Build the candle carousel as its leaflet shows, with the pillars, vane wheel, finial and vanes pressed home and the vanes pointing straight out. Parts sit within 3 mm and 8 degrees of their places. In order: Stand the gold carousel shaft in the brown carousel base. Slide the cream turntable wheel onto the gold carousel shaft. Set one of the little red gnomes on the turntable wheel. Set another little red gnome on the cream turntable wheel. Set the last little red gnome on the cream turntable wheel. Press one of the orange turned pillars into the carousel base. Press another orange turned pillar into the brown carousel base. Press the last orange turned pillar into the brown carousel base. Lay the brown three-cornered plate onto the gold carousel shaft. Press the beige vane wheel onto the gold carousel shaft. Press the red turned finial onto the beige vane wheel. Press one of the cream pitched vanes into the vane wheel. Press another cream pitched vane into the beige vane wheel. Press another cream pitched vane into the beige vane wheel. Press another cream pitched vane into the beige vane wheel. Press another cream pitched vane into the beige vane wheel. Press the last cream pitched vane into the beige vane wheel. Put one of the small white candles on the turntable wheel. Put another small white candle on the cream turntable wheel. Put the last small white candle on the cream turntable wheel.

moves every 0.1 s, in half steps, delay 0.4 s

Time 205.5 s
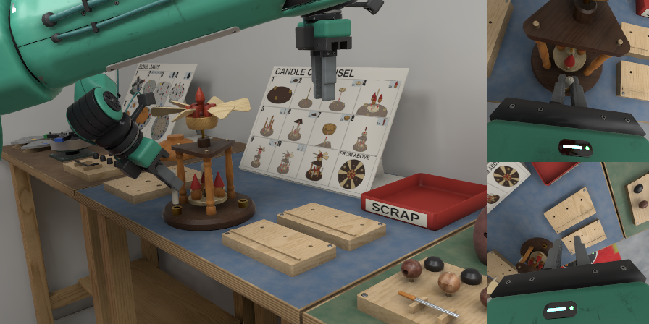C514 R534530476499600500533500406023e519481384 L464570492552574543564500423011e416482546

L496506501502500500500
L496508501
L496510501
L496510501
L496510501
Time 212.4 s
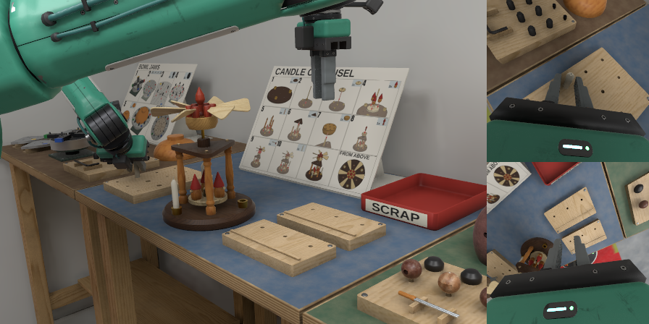C514 R534530476499600500533500406023e519481384 L428579567508564576599500490025e368490577

hold
L500476498
L498448498
L498418498
L498396500
L498384498
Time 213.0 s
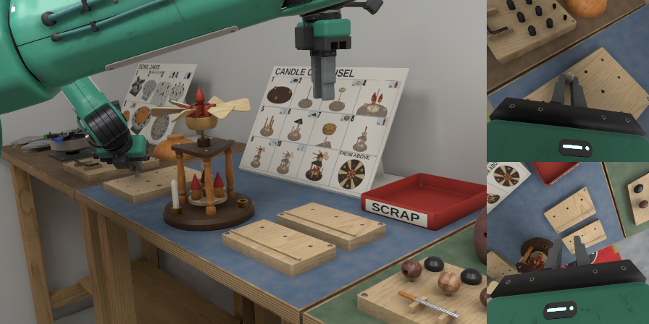C514 R534530476499600500533500406023e519481384 L428579567508564576599500489011e368490577

L498382500
L498380500e463438484
L500380500
L500386498
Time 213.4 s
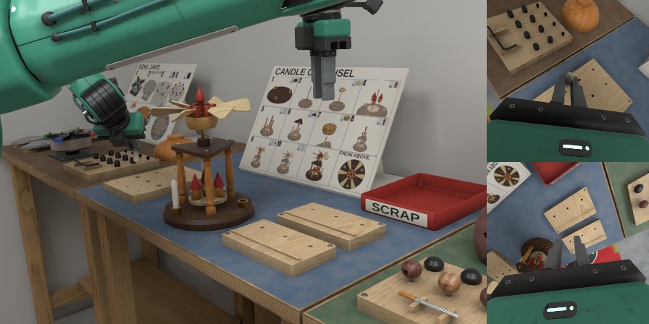C514 R534530476499600500533500406023e519481384 L429562567508564576599500489011e361481577

L498398500
L498412500
L498428500
L498446500e490476487
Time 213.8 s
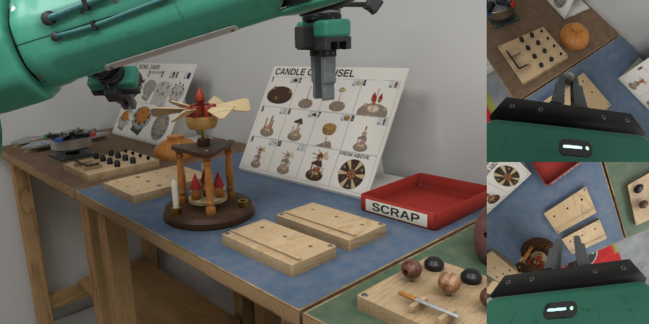C514 R534530476499600500533500406023e519481384 L429536567508564576599500489011e351467574

L498462500
L498478498
hold
hold
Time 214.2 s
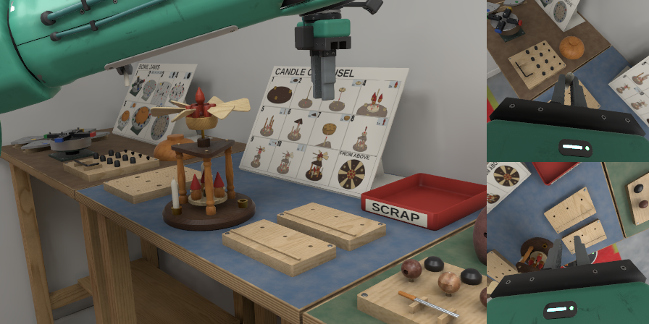C514 R534530476499600500533500406023e519481384 L429517567508565576599500489011e345460571

hold
B500501497
B501502490
B503504479
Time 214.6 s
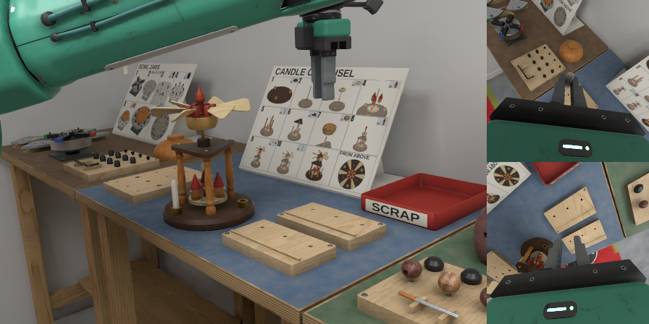C514 R534530476499600500533500406023e519481384 L428511567508564576599500490011e344458570

B505507467
B506509457
B507510448
B508512440
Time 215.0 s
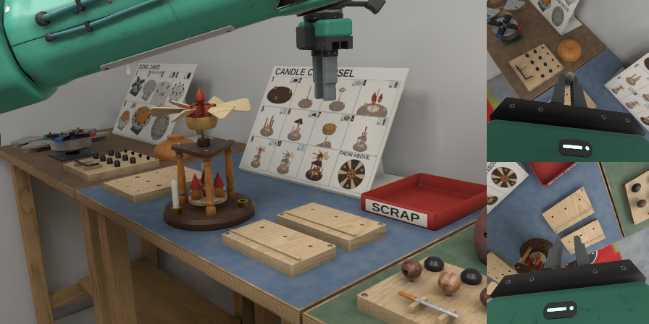C514 R535530473500600500531500405023e518481382 L431511567509564576599500488011e346458570

B508513433
B509514428
B510515425
B511515423
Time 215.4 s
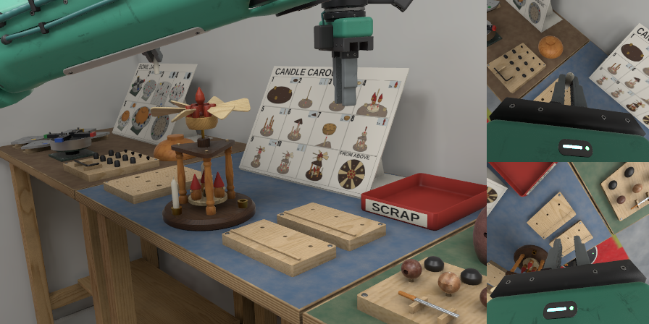C514 R540530454499600500517500401023e512481368 L451512562520564574596500474011e365458576

B511515423
B510515426
B509514430
B509512435
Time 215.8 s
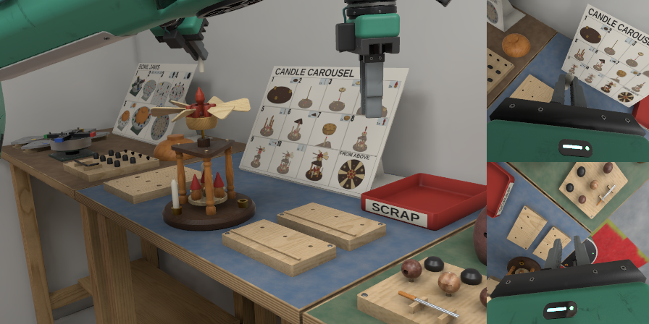C514 R543530422499600500495500400023e496481346 L480511547536564568588500453011e398458581

B508511441
B506510450
B505508460
B504506470
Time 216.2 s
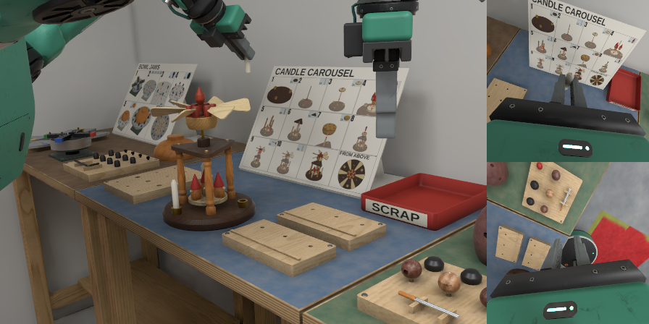C514 R539530391499600500473500404023e476481327 L505512527550564558575500434011e433458578

B502504481
hold
hold
hold
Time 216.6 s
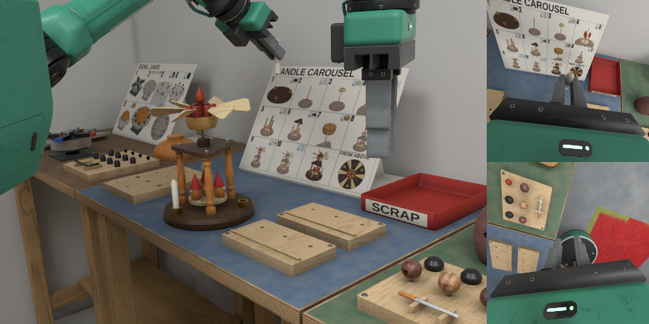C514 R532530372500600500459500409023e459481316 L518512511558564550565500424011e457458571

hold
hold
L491500495491490508500
L482504491481480519500
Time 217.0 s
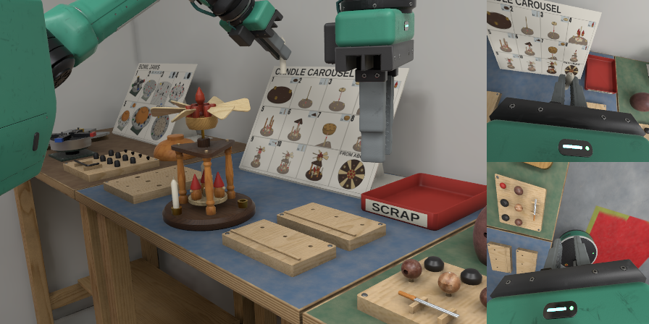C514 R531530369500600500457500410023e455481314 L520511508559564549564500423011e461458569

L482516489468464530500
L482530491455448534500
L486538490447438533500
L488542488443432525500e505538519
L490544487446426515500e496540527
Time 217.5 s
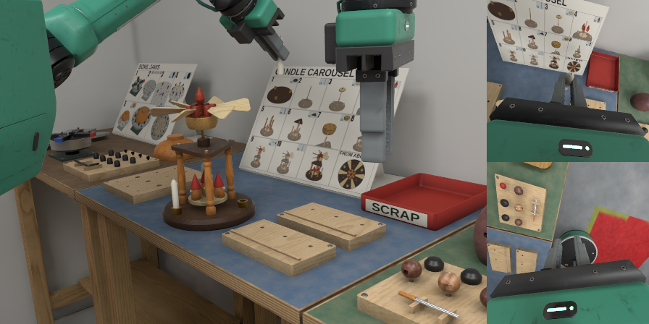C514 R531530369500600500457500410023e455481314 L518512508550572548569500428011e462458569

L494544487451420508500e491544532
L498546490462416500500e489540530
L503550491473412496500e490530524
L503552493489408498500e501518508
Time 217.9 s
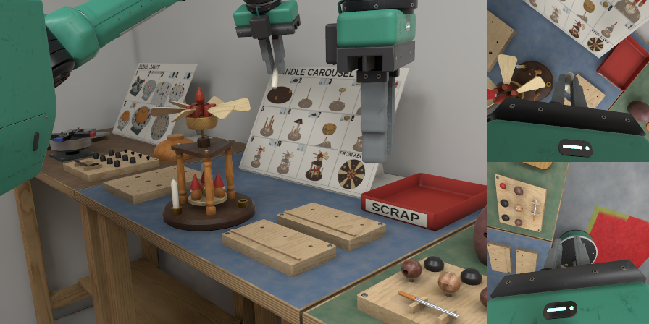C514 R531530369499600500457500410023e455481314 L516520505511595530594500466011e465465571

L500554498503406504500e515510491
L498552500514410514500e532498470
L494550501520414525500
L490548500522418537500
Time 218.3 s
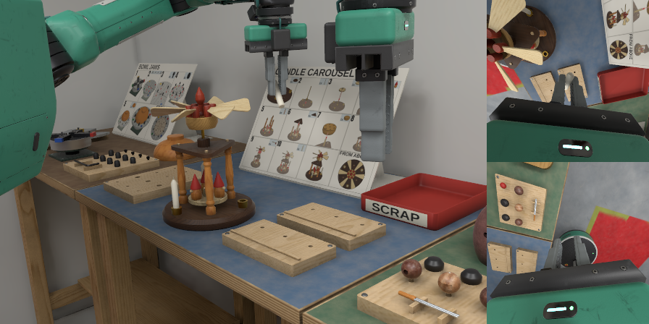C514 R531530369500600500457500410023e455481314 L515531503498600503595501530011e462473577

L484546499520422549500
L481542495514428559500
L478538491506434564500e545546464
L478536487498444561500e533550476
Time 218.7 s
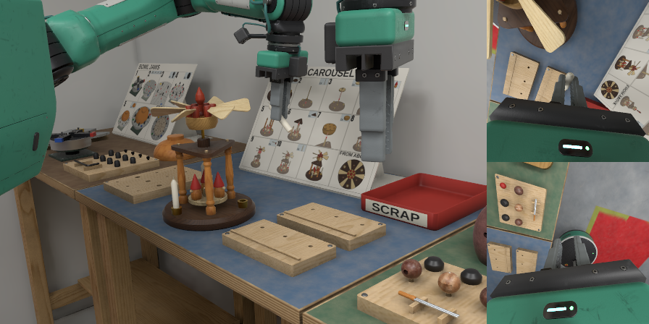C514 R531530369500600500457500410023e455481314 L515543503485599507554502584011e468474572

L473534486492454552500
L461538486495472531500
L449542486498490511500
L444544483
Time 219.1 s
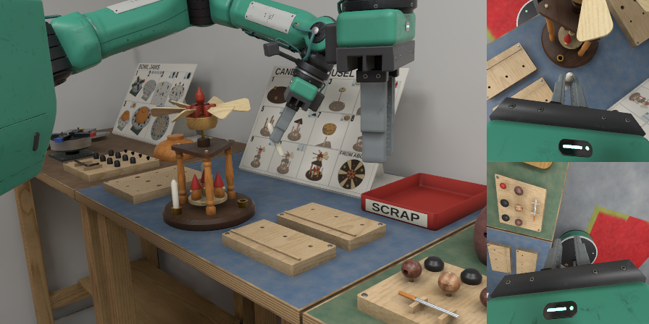C514 R531530369500600500457500410023e455481314 L512553502443582499500500600011e477481564

L449540484500500500500
L460534488
L470524493
L483512497
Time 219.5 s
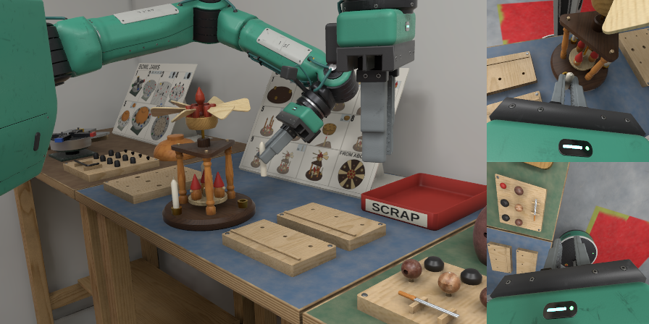C514 R531530369499600500457500410023e455481314 L504562499425564482477500597011e479490565

L494502499
hold
hold
hold
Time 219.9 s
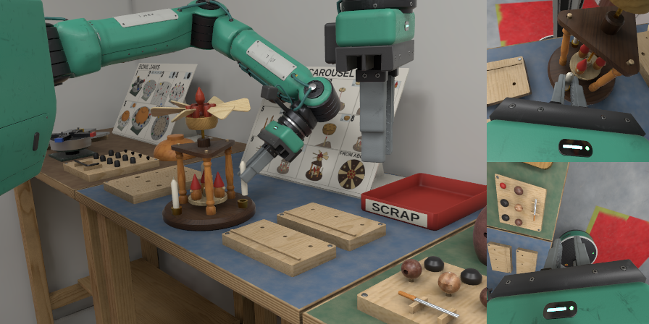C514 R531530369499600500457500410023e455481314 L495570496425564483477500597011e478493567

hold
L498500500
L498504500
L498508500
L498510500
L498510498
L498508498
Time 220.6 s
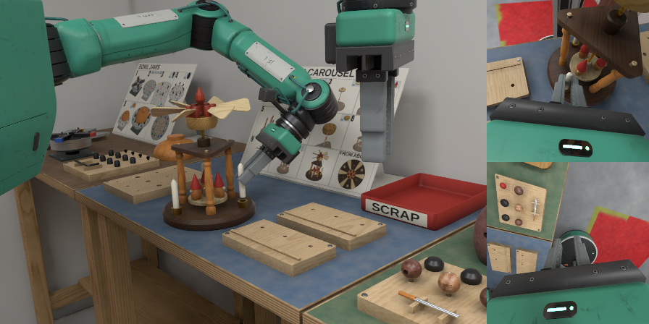C514 R531530369500600500457500410023e455481314 L494570496425564482477500597011e478493567

L498510500
L498510500
L498510500
L498508500
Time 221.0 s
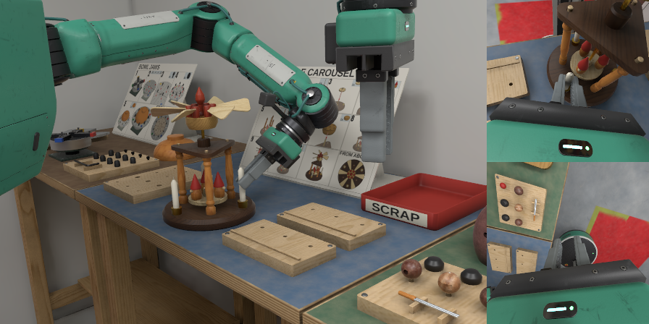C514 R531530369500600500457500410023e455481314 L494572496425564482477500597011e478494567

hold
hold
hold
L498498500
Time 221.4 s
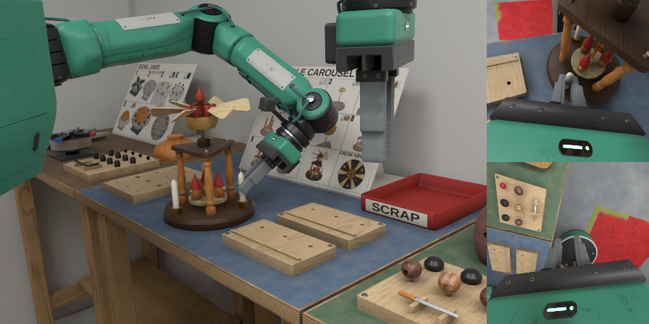C514 R531530369500600500457500410023e455481314 L494575496425564483477500597011e479495566

hold
hold
hold
L498498500500500500514
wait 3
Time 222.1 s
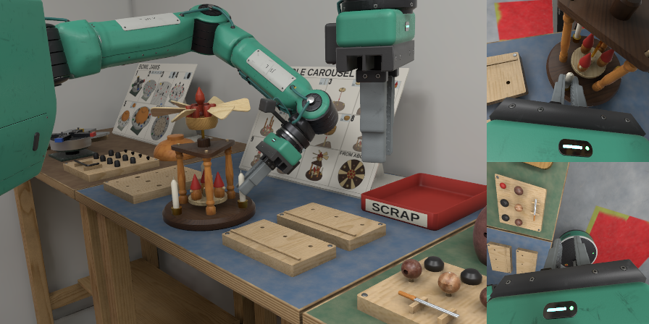C514 R531530369499600500457500410023e455481314 L494575496425564482477500597011e479496566

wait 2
L515484504
L536466510
L551452516
L557446517
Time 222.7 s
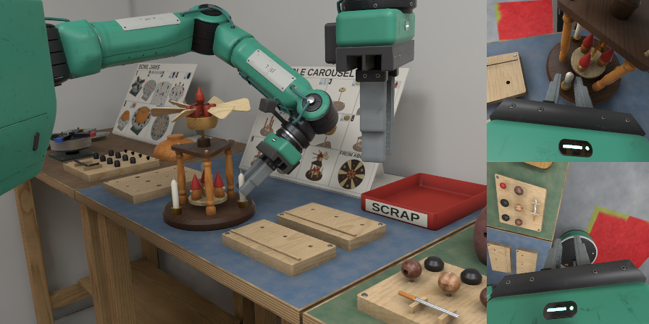C514 R531530369500600500457500410023e455481314 L494575496425564482477500597025e479496566

L547444513
L532446509501500496500
L526438508507500479500
L524424508512502462500e476434512
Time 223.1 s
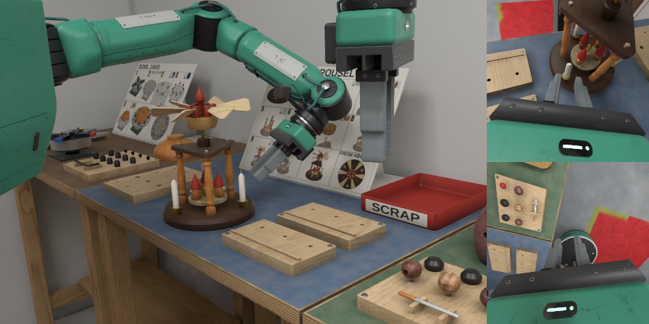C514 R531530369500600500457500410023e455481314 L503568499425564482477500597025e479494565

L517418507515502453500e466428518
L513418504514502451500e462434518
L511424502509500466500e471450511
L507434503504500485500
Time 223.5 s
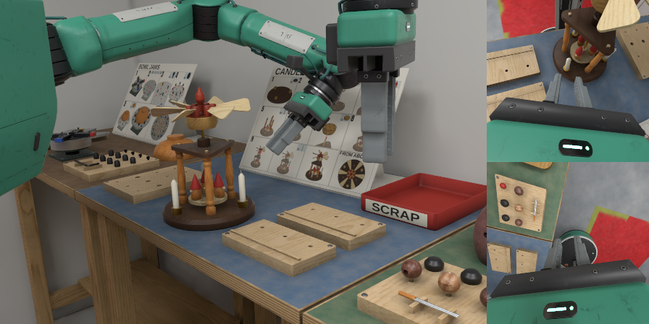C514 R531530369499600500457500410023e455481314 L512555501433572484477500597025e479488564

L504450501501500496500
L502464502
L498480500
hold
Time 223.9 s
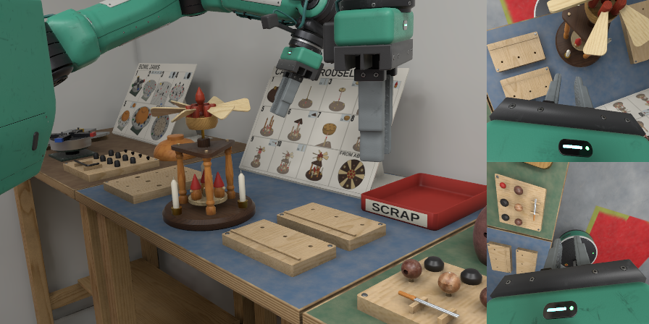C514 R531530369500600500457500410023e455481314 L515537501457590491477499597025e471473569

hold
hold
hold
hold
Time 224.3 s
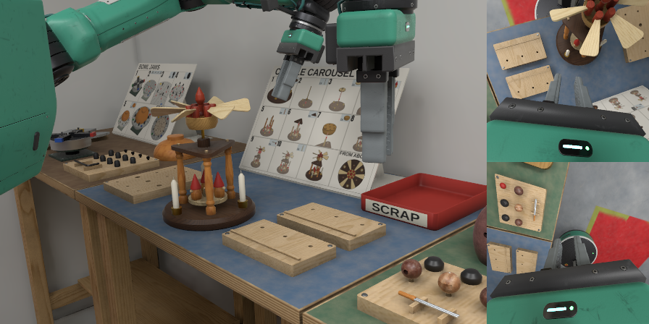C514 R531530369499600500457500410023e455481314 L516531502458590491477499597025e469470569

hold
hold
hold
hold
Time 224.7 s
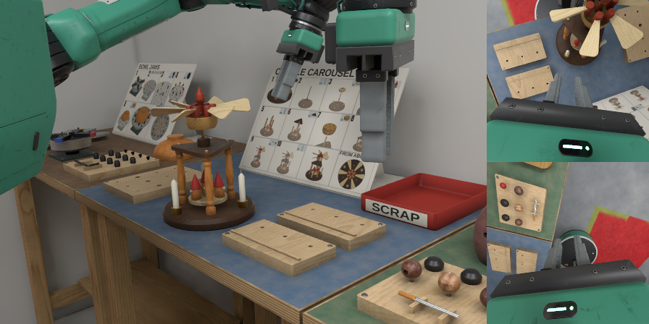C514 R531530369500600500457500410023e455481314 L516531502458590491477499597025e469470569

hold
hold
hold
hold
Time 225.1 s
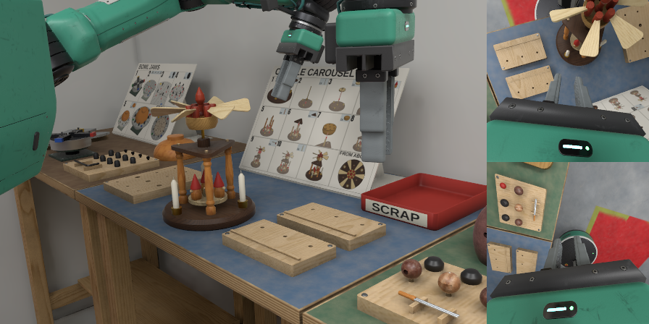C514 R531530369500600500457500410023e455481314 L516531502458590491478499597025e469470569

done
